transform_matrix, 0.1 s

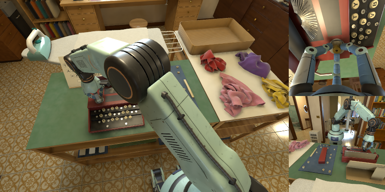R 463 397 925, -1 0 -100, -79 62 0, 24, tips 0 -21 147, 17 10 146, -17 10 146. Base. Head -8 56. Camera 43 200 1515, 55 -8 -83, -14 -99 0
matrix: -0.618 -0.786 -0.007 0.463 -0.786 0.618 -0.002 0.397 0.006 0.004 -1.000 0.925; gripper: 0.024; thumb: 0.000 -0.021 0.147; index: 0.017 0.010 0.146; middle: -0.017 0.010 0.146
base: 0.000 0.000 0.000
head: -0.138 0.980

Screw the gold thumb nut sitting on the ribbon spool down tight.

matrix: -0.645 -0.764 -0.007 0.463 -0.764 0.645 -0.002 0.397 0.006 0.004 -1.000 0.924; gripper: 0.019; thumb: 0.000 -0.021 0.146; index: 0.013 0.008 0.146; middle: -0.013 0.008 0.146
head: -0.138 0.978
